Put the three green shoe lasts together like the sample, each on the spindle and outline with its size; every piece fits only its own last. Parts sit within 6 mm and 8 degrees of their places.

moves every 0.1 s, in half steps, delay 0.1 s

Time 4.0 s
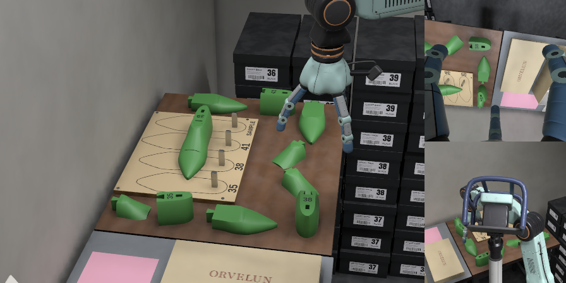C533 R546684547499600500443500418142t500418647i571541647m429541647e632626563

hold
R500496500
R500484500e501484499
R500468500e503468497
R500458500e501460496
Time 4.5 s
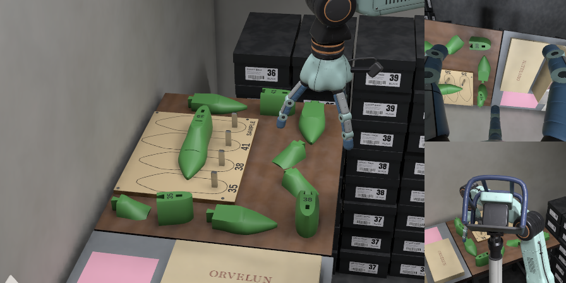C533 R546681547499600500443500418142t500418647i571541647m429541647e632624562

R500450500e500460497
R499450501e500460497
R499456501e500460497
R500458500e501460499
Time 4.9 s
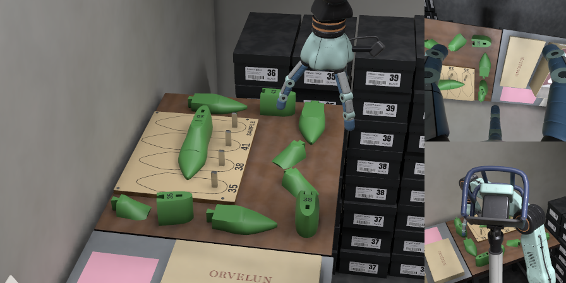C533 R546671547499600500443500418142t500418647i571541647m429541647e632616562

R500462500e501460499
R500460500e501458499
R500460500e500458500
R500460500e501456499
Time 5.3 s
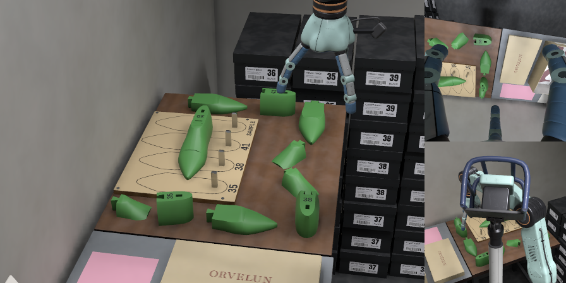C533 R546662547499600500443500418142t500418647i571541647m429541647e632607562

R500472500e500454500
R500486500e500466500
R500498500
hold
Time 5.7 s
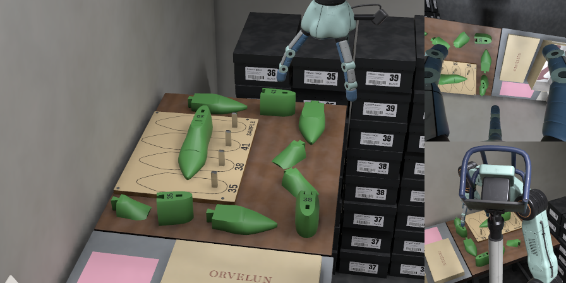C533 R546657547499600500443500418142t500418647i571541647m429541647e632597562

hold
hold
hold
B504500503
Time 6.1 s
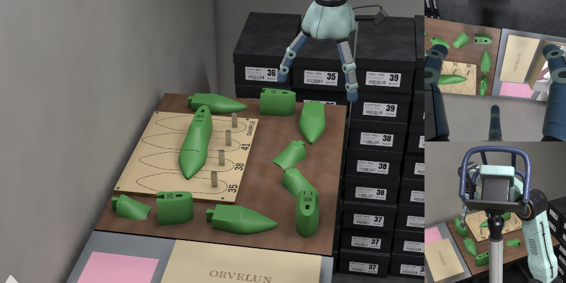C533 R546657547499600500443500418142t500418647i571541647m429541647e632598562

B513499510
B525499521
B537499531
B548499539
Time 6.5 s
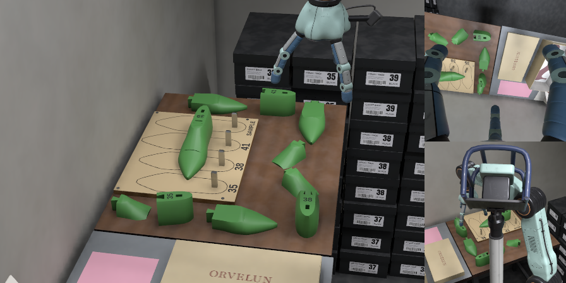C533 R542657546499600500447500415142t500418647i571541647m429541647e628597564

B555498544
B561499550
B564499552
B563499551
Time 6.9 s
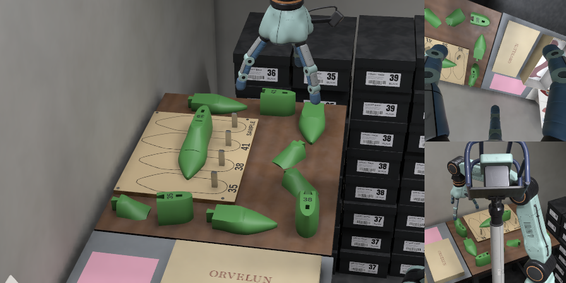C533 R524657544499600500459500409142t500418647i571541647m429541647e609597573

B559499549
B553499544
B545499538
B536499530
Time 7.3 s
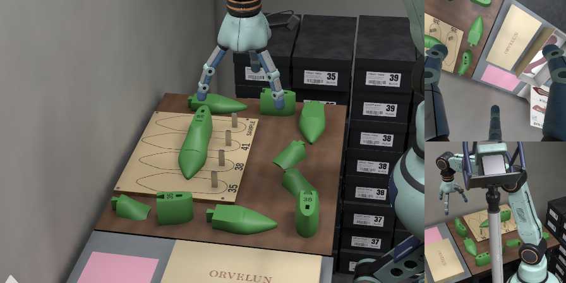C533 R507657539499600500473500404142t500418647i571541647m429541647e586597580

B525499520
B512500510
hold
hold
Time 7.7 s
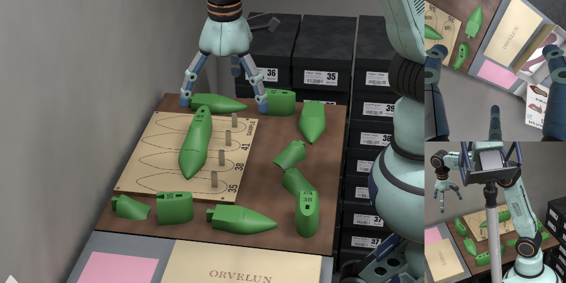C533 R500657536500600500478500402142t500418647i571541647m429541647e575597582

hold
hold
hold
hold
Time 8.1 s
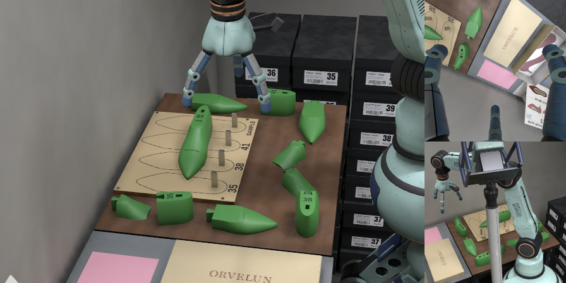C533 R501657536499600500478500402142t500418647i571541647m429541647e576597581

hold
hold
R498504501
R498524505500502500500
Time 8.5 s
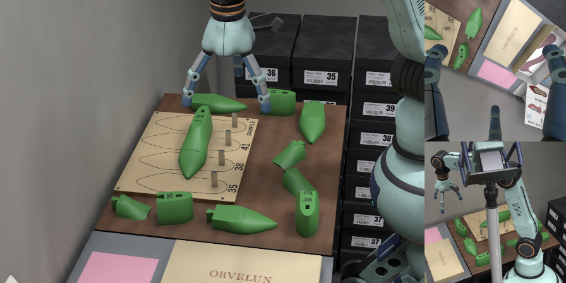C533 R501657536499600500478500402142t500418647i571541647m429541647e576597581

R498548516500506500500
R493568537500516500500
R487580559500526500500
R481578577500534500500
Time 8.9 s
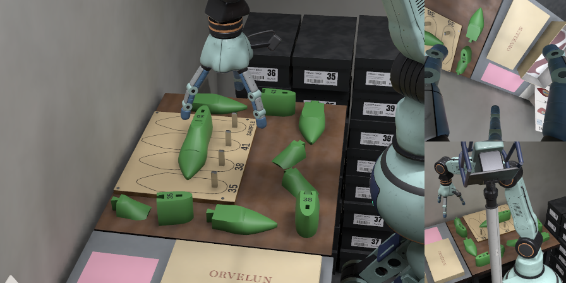C533 R500669541500600500469500405142t500418647i571541647m429541647e576597583

R479574588500538500500
R478570595501542502500
R477562598501542502500
R476560602502544499500
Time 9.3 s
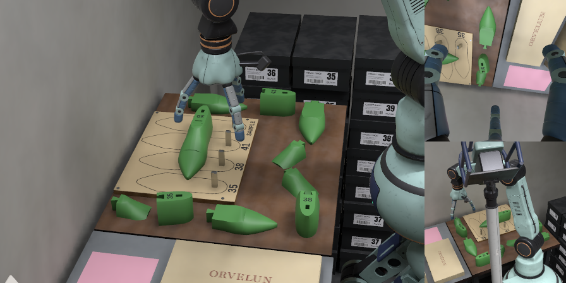C533 R495685561500600499443499418142t500418647i571541647m429541647e575597587

R476558602502544499500
R476556602503546501500
R475554605503546501500
R475552605501544502500
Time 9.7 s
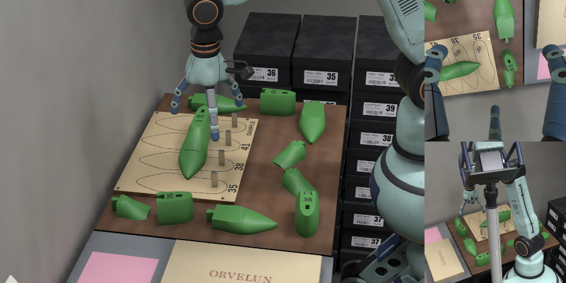C533 R490698584500600500418500442142t500418647i571541647m429541647e569599591

R475552605500546500500
R474554607502548499500
R474554607503546501500
R475554605503544501500
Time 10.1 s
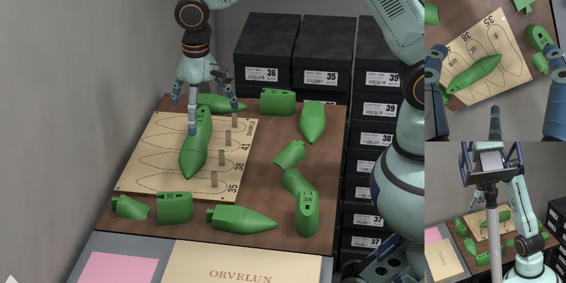C533 R484710607500600499403500474142t500418647i571541647m429541647e561604598

R474554601503544501500
R474556601503544501500
R476560600500544500500
R479560586500538500500
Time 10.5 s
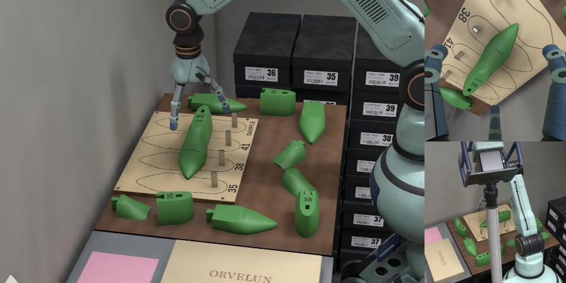C533 R479722630500600499400500508142t500418647i571541647m429541647e551613607

R483558569503530501500
R487550544503520501500
R494540522503510501500
R497520508
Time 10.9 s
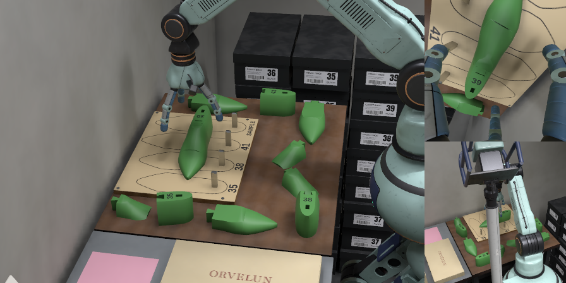C533 R475734643501600499404501528142t500418647i571541647m429541647e543623616

R500506500
hold
hold
R500500500t500504499i498499499m502499499
Rt500501499i489494503m511494503
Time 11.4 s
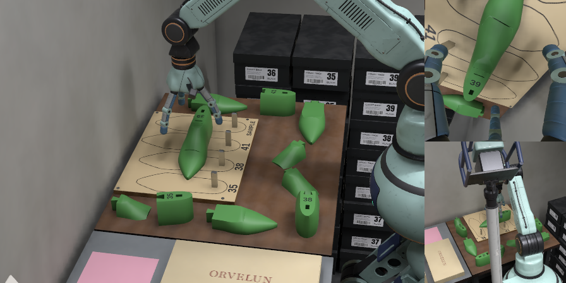C533 R475736644500600500404500528142t500418647i571541647m429541647e542624617

Rt500502500i478488506m522488506
Rt500505501i478488505m522488505
Ri481489502m519489502
Rt500505500i488493500m512493500
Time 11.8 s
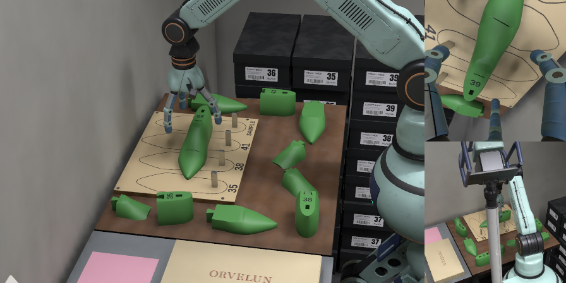C533 R475736644500600500404500528118t500422647i553531651m447531651e542624617

Rt500506500i491494499m509494499
Rt500509500i492495498m508495498
Rt500507500i493496498m507496498
Ri494497497m506497497
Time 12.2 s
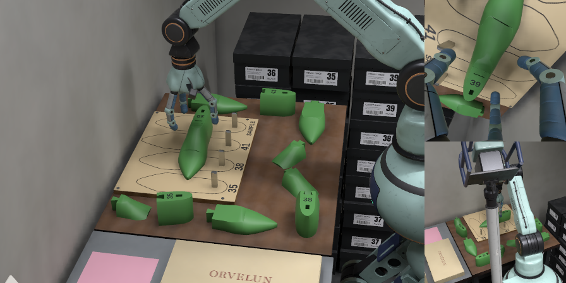C533 R475736644500600500404500528090t500431647i539523651m461523651e542624617

Ri494497497m506497497
hold
R500504500
R500522500
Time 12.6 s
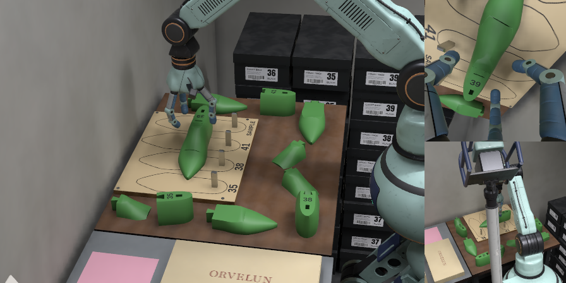C533 R475736644500600500404500528077t500434647i532519647m468519647e542624617

R499544498
R499556498498500501500
R500556500
R500544500
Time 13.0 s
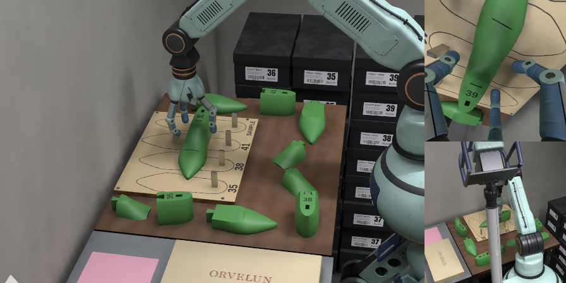C533 R475744644500600500404500528076t500434647i531518647m469518647e539628618

R500532500
R500518500
hold
hold
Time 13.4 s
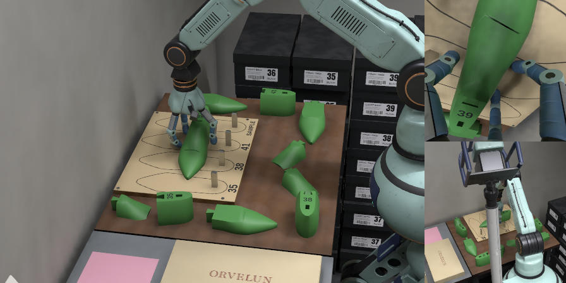C533 R475752644500600500404500528076t500434647i531518647m469518647e536632619

Rt500515500i492495500m508495500
Rt500526500i490494500m510494500
hold
Rt500525497i494496499m505496499
